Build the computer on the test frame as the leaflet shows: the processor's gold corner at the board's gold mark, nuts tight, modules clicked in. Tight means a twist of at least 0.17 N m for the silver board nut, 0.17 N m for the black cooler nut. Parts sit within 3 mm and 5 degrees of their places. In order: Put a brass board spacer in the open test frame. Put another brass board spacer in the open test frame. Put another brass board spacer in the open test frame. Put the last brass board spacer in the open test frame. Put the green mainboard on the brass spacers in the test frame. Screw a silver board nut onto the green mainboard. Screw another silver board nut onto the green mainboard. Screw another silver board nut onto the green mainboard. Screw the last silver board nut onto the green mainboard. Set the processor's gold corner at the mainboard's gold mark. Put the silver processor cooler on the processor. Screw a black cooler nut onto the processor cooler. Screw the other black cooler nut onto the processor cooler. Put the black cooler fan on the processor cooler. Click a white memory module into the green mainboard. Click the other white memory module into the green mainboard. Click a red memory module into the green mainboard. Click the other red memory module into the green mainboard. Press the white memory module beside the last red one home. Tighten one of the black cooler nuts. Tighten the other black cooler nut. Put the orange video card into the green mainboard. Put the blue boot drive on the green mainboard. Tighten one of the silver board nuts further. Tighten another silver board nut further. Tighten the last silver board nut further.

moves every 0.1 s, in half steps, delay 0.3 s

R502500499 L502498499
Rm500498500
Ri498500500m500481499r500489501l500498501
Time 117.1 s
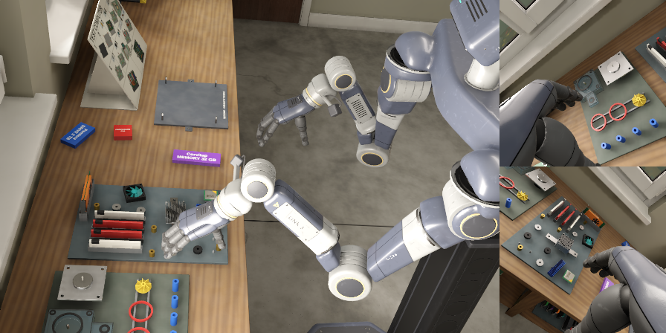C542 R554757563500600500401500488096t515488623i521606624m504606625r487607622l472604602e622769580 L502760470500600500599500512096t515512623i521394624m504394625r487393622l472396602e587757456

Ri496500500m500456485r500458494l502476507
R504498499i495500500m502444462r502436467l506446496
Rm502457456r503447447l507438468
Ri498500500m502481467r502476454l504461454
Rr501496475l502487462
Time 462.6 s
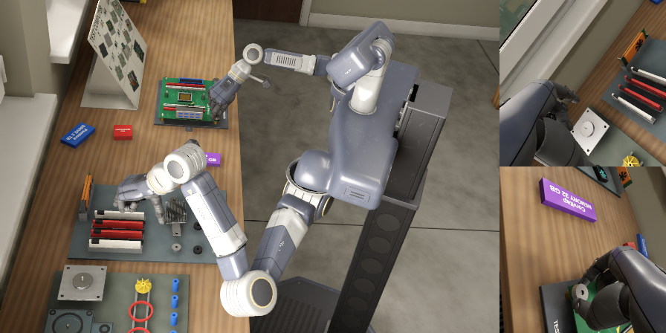C542 R512817665483598512436499423003t514539623i516570624m507545563r490543556l478542551e611770679 L468764496499600500594501465072t515513623i515394623m506457574r490460566l479461559e532764442

Rt515545467i511449471
R502498499500498500500
hold
hold
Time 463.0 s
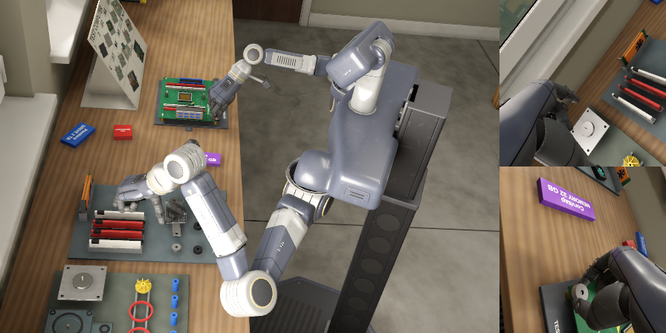C542 R512817665484598512435498424003t514540623i516570624m507545563r490543556l478542551e611770679 L468764496499600500594501465072t515513623i515394623m506457574r490460566l479461559e533764442

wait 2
Rt511533482i506464486
Rt503508497i501491498
Rt500499500i500501500
Rt500499500i499503500
Rt501498499i500504500
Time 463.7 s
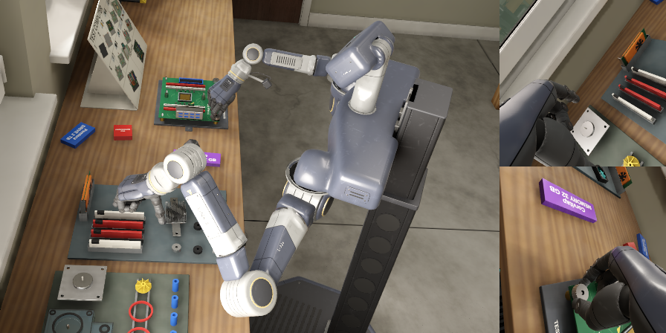C542 R512817665484598511436498423004t514538623i515569625m507545563r490543556l478542551e611770679 L468764496499600500594501465072t515513623i515394623m506457574r490460566l479461559e533764442

R503500501500502500500t501494500i500506500m500500501r500500501l500500501
Rt501482500i500510500m500499505r500498504l500499504
Rt501484501i500507500m500500506r500499503l500499503
Ri500502501m500500506r500498506l501498505
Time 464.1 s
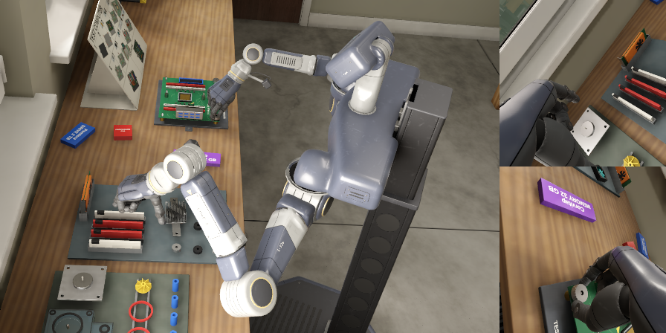C542 R512817665484598512435498424009t514535623i515574625m507545563r490543556l478542551e611770679 L468764496499600500594501465072t515513623i515394623m506457574r490460566l479461559e533764442

Ri500496501m500500506l500499503
Rt500499501i500494501m500499505r500500504l500500503
Ri500495500r500500502l500500502
Rr500500502
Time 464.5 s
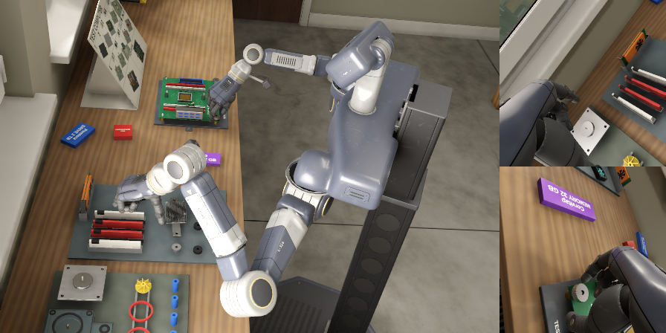C542 R512817665484598512435498424027t515519624i515579625m507544570r490541562l478540556e611770679 L468764496499600500594501465072t515513623i515394623m506457574r490460566l479461559e533764442

Rr500500502
Rr500500502l501500501
hold
hold
Rl500499501
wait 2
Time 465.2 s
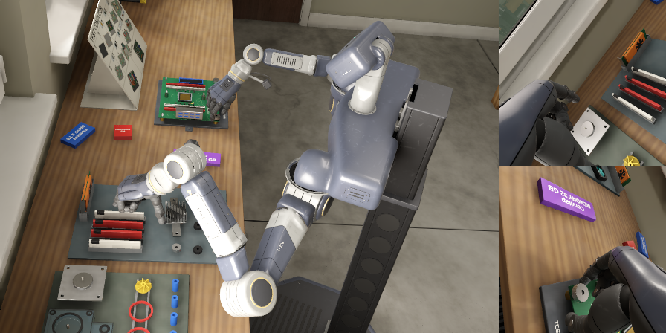C542 R512817665484598512435498424025t515519625i515575625m507543574r490541566l479539560e611770679 L468764496499600500594501465072t515513623i515394623m506457574r490460566l479461559e533764442

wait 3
R502498499502494499500
R502498499502488499500
R502498499502484499500
R502498499503484498500
R500500500503486498500
R502500499502486499500
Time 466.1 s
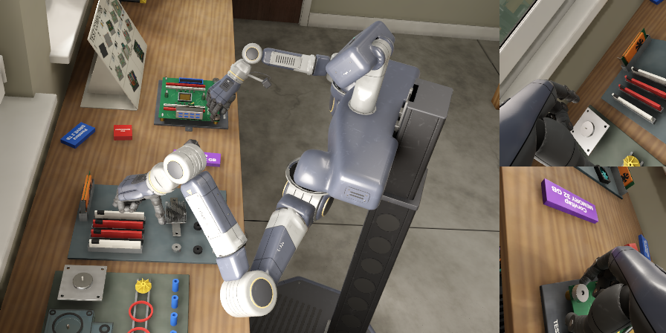C542 R512817665484598512440500420025t515519625i515575625m507543574r490541566l479539560e609770679 L468764496499600500594501465072t515513623i515394623m506457574r490460566l479461559e533764442

R502498499502486499500
R502498499503486498500
R502498499503484498500
R503500501502484499500
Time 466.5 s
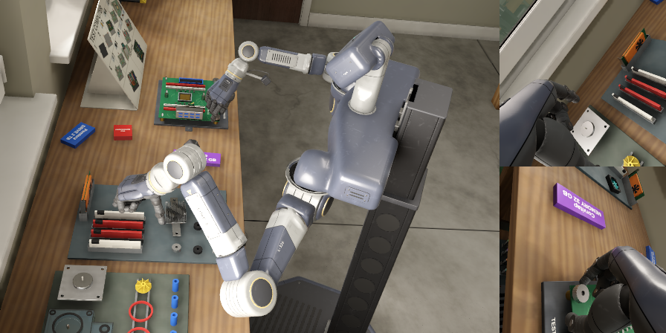C542 R512817665484598511449502414025t515519625i515575625m507543574r490541566l479539560e606770680 L468764496499600500594501465072t515513623i515394623m506457574r490460566l479461559e533764442

R503500501502486499500e485488503
R502498499502488499500
R502498499502492499500
hold
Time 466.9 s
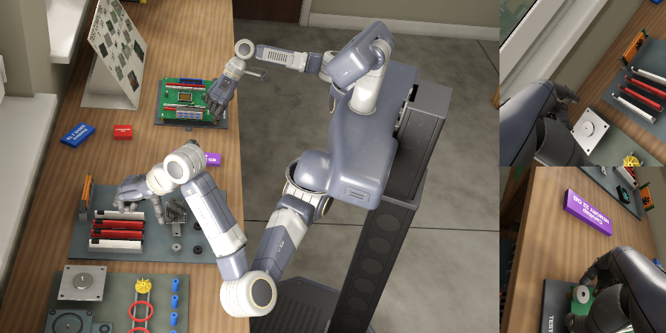C542 R512817665484598511460504408025t515519625i515575625m507543574r490541566l479539560e603768680 L468764496499600500594501465072t515513623i515394623m506457574r490460566l479461559e533764442

hold
hold
hold
R502492499
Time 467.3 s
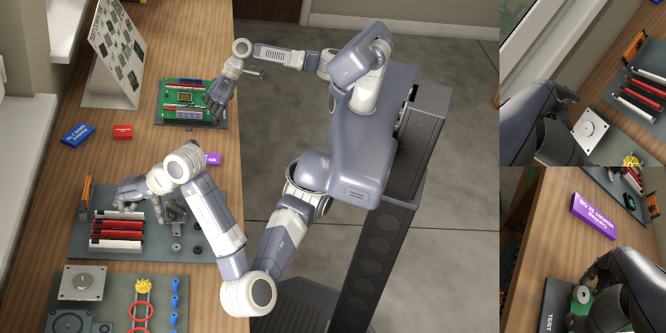C542 R512817665484598512465505407025t515519625i515575625m507543574r490541566l479539560e602767680 L468764496499600500594501465072t515513623i515394623m506457574r490460566l479461559e533764442

R502484499
R502482499
R503482501
hold
R502496499
hold
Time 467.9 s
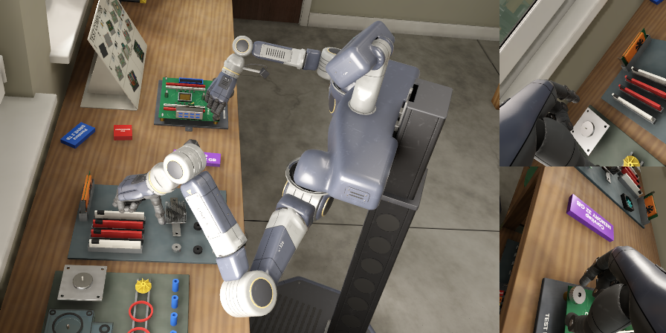C542 R512814665484598512464505407025t515519625i515575625m507543574r490541566l479539560e602766680 L468764496499600500594501465072t515513623i515394623m506457574r490460566l479461559e533764442

hold
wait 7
R503472493t501502500i500499500
R502446482t501513498i501489498m500500499r500500499l500501499
R505442453500502500500t500504500i500497500m500500501r500499500l501500500e501470504
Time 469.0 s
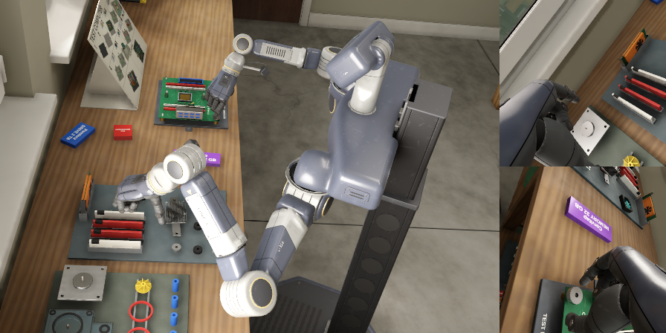C542 R512813665484598512464505407025t515519625i515575625m507543574r490541566l479539560e602766680 L468764496499600500594501465072t515513623i515394623m506457574r490460566l479461559e533764442

R505454425t501513498i501488498m500500499r500500499l500500499e502476503
R506474409498504501500t500496501i499503501m500500501r500500501l500500501e498488501
R506490402e491490501
R506498402498502501500e486494500
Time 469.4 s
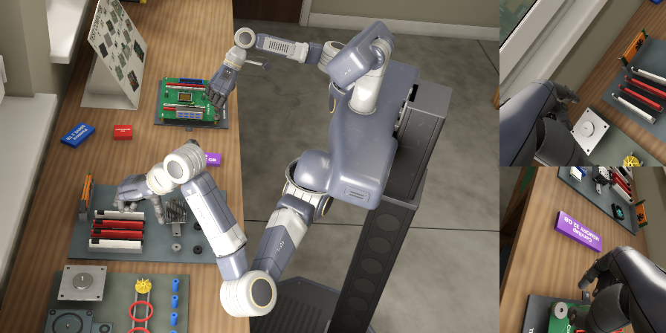C542 R512802655484598512464505407014t515527624i516568625m507543574r490540566l479539559e602761681 L468764496499600500594501465072t515513623i515394623m506457574r490460566l479461559e533764442

R505500400498502501500e478494500
R505500400498502501500e471488500
R508500401498502501500
R508498401498502501500
